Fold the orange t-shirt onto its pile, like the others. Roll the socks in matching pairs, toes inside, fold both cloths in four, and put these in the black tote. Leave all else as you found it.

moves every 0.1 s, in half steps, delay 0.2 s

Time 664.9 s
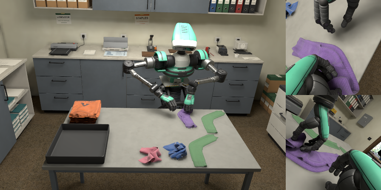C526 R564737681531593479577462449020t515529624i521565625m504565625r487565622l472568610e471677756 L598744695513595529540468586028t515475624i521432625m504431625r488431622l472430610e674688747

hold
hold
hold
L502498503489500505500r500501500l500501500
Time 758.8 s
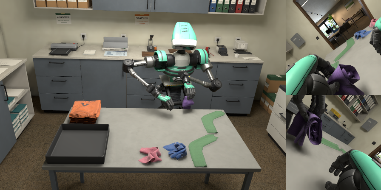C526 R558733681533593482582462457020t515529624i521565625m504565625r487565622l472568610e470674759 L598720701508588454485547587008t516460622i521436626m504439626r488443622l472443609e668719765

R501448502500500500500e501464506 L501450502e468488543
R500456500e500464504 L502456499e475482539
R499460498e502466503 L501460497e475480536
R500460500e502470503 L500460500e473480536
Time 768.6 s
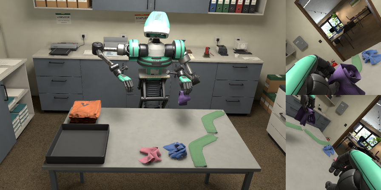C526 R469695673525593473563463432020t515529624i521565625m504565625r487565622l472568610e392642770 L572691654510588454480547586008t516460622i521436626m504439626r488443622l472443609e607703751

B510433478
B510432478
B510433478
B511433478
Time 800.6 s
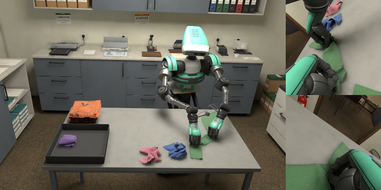C526 R595747584509600500502500400000t516547621i521557625m504554624r487552621l472554609e546702681 L627748606499600499569501572000t514449620i520444625m504448623r487449622l472447609e664689703

R500476500 L501478502m500505498e518486498
R500470500r500499500 L501470502
R500466500m501494497l500499500 L499466503
R500464500t502520489 L498464501
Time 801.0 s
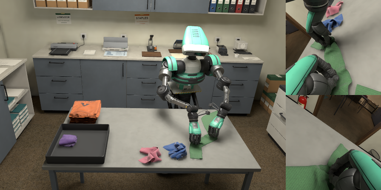C526 R595743584509600500502500400000t516548621i521557626m504554624r487551621l472553609e545701680 L627744606500600500569501572000t515448620i521444626m504448624r487450622l472448609e667686702

R500462500e494480494 L499462498r500499500
R500458500 L500458500
R499452498 L500454500
R501448497 L502450499
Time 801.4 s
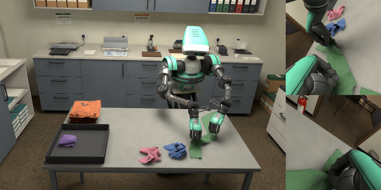C526 R595736584509600500502500400000t516548621i521557626m504554624r487551621l472553609e544699680 L627737606500600500569501572000t515448620i521444626m504448624r487449622l472448609e669684702

R501446497 L501446497t502491495i499513495m500503499e503468498
R501444497 L501442497t501499499i499508498m499500500e501464497
R501438497 L501440497t500508502i500503500m499498501e494466499
R501432497 L499434498t499509502i500501500
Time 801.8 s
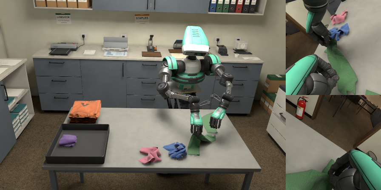C526 R595723583509600500502500400000t516548621i521557626m504554624r487551621l472552609e545693678 L627725606500600499569501572000t515449620i522444626m504448624r487449622l472448609e670677701

R499436498 L499434498
R501446497 L499444498
R502460499 L499462498t501491497i499506498m501502499
R500480500 L502480499t500503502i500504500m501503501
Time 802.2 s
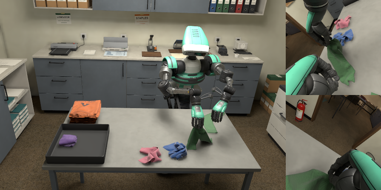C526 R595711582509600500502500400000t516548621i521557626m504554624r487551621l472552609e546688676 L627712605499600499569501572000t514457622i522445626m503446625r487449622l472448609e668671701

Lm500503501
Lt500504502
Lt500500501i499502500
hold
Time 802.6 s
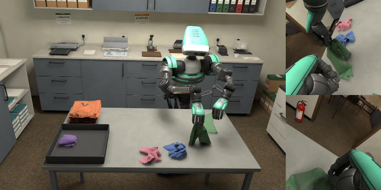C526 R595707582509600500502500400000t516548621i521557626m504554624r487551621l472552609e547685676 L627709605499600500569501572000t514460623i522448626m504449626r487449622l472448609e666669701

Lt501497501i499502499
Lt502491497i499507497m501503498
Lt502487495i499507497m501504498
Lt502496498i500501499m500501499
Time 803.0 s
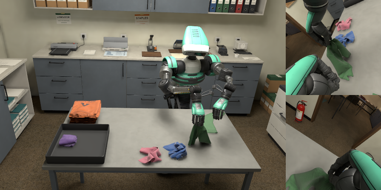C526 R595707582509600500502500400000t516548621i521557626m504554624r487551621l472552609e547685676 L627709605499600500569501572000t514460625i521450625m504449625r487449622l472448609e666669701

R500498500 Lt502497499i500499500
hold
Lt501496498i501499500
hold
hold
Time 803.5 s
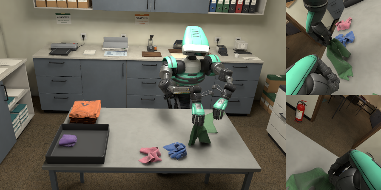C526 R595707582509600500502500400000t516548621i521557626m504554624r487551621l472552609e547685676 L627709605499600500569501572000t513460624i521452625m504450624r487449622l472448609e666669701

hold
L494510494495496503500
L491512494493496504500
L496508498
hold
Lt501497499
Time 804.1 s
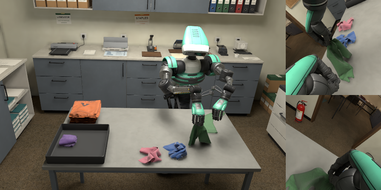C526 R595707582509600500502500400000t516548621i521557626m504554624r487551621l472552609e547685676 L626710604498600497568504573000t514460624i522452625m504450624r487449622l472448609e668670701

L496504498497498502500
L491516489491496505500
R498500501 L487530482487492510500
R498502501 L481542477482488513500
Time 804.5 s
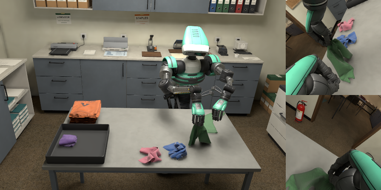C526 R595707582509600500502500400000t516548621i521557626m504554624r487551621l472552609e547685676 L625711603497600496567505574000t513461624i522452625m504450624r487449622l472448609e669671701

R497504502 L477548474479486515500t501497499i501497501l500499500
R497504502 L475548475477484516500t501499500i501494501m500497501r500498500l500497500
R494504501 L478548476477484516500t501503500i501492501m500494501r500495500l500495500
R494504501 L481548477479486515500t501504500i501491501m500494501r500495500l500495500
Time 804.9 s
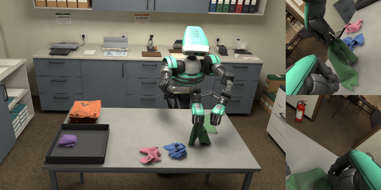C526 R595708582509600500502500400000t516548621i521557626m504554624r487551621l472552609e547686676 L621721597488598481559522578000t514461624i522451625m504450624r487449622l472447609e673680702

R494506501 L485546479479486515500i500493501m500495500r500496500l500496500
R494506501 L484546482477484516500i500492501
R492508502 L485546483479486515500i500492501m500499500e488528503
R491510505 L483548484481488511500t500500501i500492501
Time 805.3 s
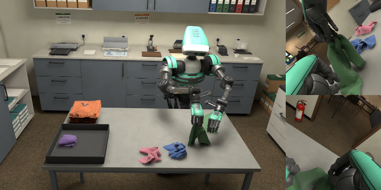C526 R594709583509600500502500400000t516548621i521557626m504554624r487551621l472552609e546687676 L617729592481592467548538579003t514464624i522448626m504444625r487444622l472442609e673687703

R490510504 L485544483482488509500i500494500
R489510502 L485540488484490508500t501499501i500495500
R494506501 L493534493487492506500i500496500
R497504502 L501530497i500496500
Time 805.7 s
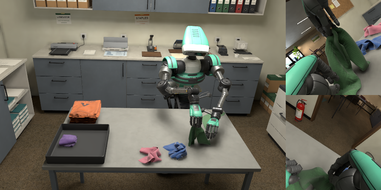C526 R592712583509600500502500400000t516548621i521557626m504554624r487551621l472552609e543689677 L613740588477583450536555576006t514464624i521444627m504443625r487443622l472441609e666696705

L503522501i500495500
L500514500i500495500
L500512500i500495500
Li501495500
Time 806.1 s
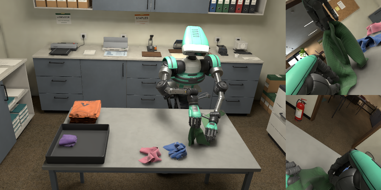C526 R591713583509600500502500400000t516548621i521557626m504554624r487551621l472552609e543689677 L612745587476581446533559574005t515464625i521445627m504443625r487443622l472441609e663700706

R500500500 L500504500i501495500
Lt499502500i501495500
Li500495500
Li500495500
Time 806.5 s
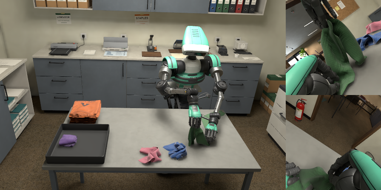C526 R591713583509600500502500400000t516548621i521557626m504554624r487551621l472552609e543689677 L612747587477581446533559574002t516461624i521445627m504443625r487443622l472441609e662699706

Lt499504501i500495500
Li500495500
Li501495500
R499500503 L497504507t499505501i501495500
R497504507 L498504515502502499500i501495500
R491510512 L502502527503504498500t500506501i500495500
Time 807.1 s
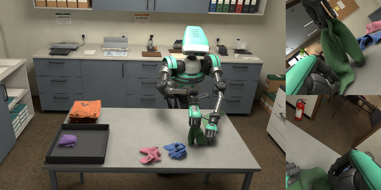C526 R591713583509600500502500400000t516548621i521557626m504554624r487551621l472552609e543689677 L612747587477581446533559574003t515462624i521445627m504443625r487443622l472441609e662699706

R485514518 L501500537505506497500t500507502i500495500
R482516520 L498500543507510496500i500496500e559512513
R480518521 L494500548510512496500t501507502i500496500e556498508
R478520521 L493502549511512495500i500495500
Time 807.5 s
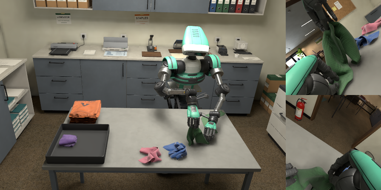C526 R589715586509600500502500400000t516548621i521557626m504554624r487551621l472552609e539692678 L612747594476583449536556574003t514462624i521445627m504443625r487443622l472441609e669706709

R478522521 L491502550511512495500i501495500
R479524523 L493504549510512494500i501495500
R480526521 L493504549510514494500i501495500
R480530521 L493504549512516493500i500495500
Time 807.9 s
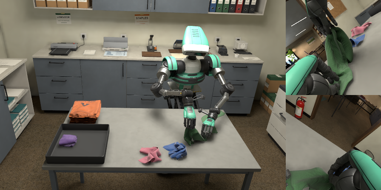C526 R584720591509600500502500400000t516548621i521557626m504554624r487551621l472552609e532696682 L610747604475587457544550575004t515463624i521445627m504443625r487443622l472441609e680705711

R480534521 L493504549512514493500i500495500
R481534523 L492504547512514493500t501506502i500495500
R485532526 L492504547512516493500i500495500
R486532527 L494504548511516491500i501495500
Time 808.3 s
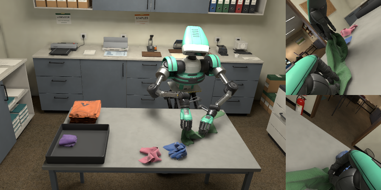C526 R580727596509600500502500400000t516548621i521557626m504554624r487551621l472552609e526700686 L609747614476591466554542573004t515463624i521445627m504443625r487443622l472441609e687702712

R487532529 L493506549511516491500i501495500
R488530531 L493506549511516491500i501495500
R489528532 L492506547513516490500i500495500e513478499
R492524529 L493506542511514491500i500495500
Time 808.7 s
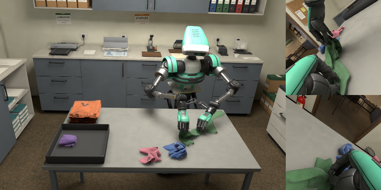C526 R577734603509600500502500400000t516548621i521557626m504554624r487551621l472552609e518704692 L607747626478595476565532568004t515463625i521445627m504443625r487443622l472441609e692698712

R495516522 L495506534507512493500i500495500
R498510513 L497506523506508494500i500495500
Li500496500
Li501496500
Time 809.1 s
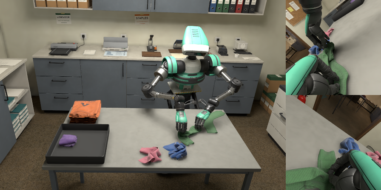C526 R576738608509600500502500400000t516548621i521557626m504554624r487551621l472552609e515705695 L606747632481597483572525565004t515463625i521445627m504443625r487443622l472441609e694695712

Lt502506501i501495500
Li501495500
Lt502508501i500496499m500498500r500498500l500498500
R498500501 L497504499499498503500t501508501
L496502498498498504500t501509500i500494499m500497500r500497500l500497500
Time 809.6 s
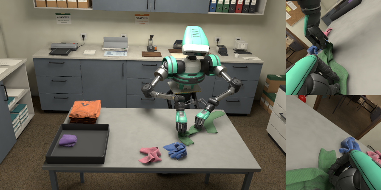C526 R576738608509600500502500400000t516548621i521557626m504554624r487551621l472552609e515705695 L606747633482597484573524564005t515464625i521445627m504443625r487443622l472441609e694695712

R499502498 L496502498498496504500t501511500i500495499m500496500r500496500l500496500
L496500498496496505500t501510500i500496499m500496500r500496500l500496500
L495498496496496505500t500512500i500496499m500495500r500494500l500494500
R500500500 L495500496495496503500t500511500i500495500m500495500r500494500l500494500
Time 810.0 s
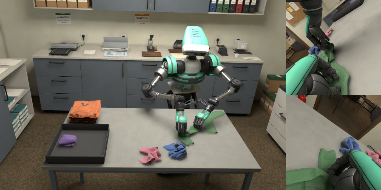C526 R576739608509600501502500400000t516548621i521557626m504554624r487551621l472552609e514705695 L606747632481596482571526565015t516469624i521439626m504440625r487439622l472437609e694696712

L495500496498494501500t500511500i500494500m500494500r500494500l500494500
R499502498 L494500494t500511500i500493500m500493500r500494500l500494500
R497502499e494494499 L493500493502496499500t500511501i500494500m500494500r500495500l500495500
R497502499 L493502493503496498500t500511500i500493500m500493500r500494500l500494500
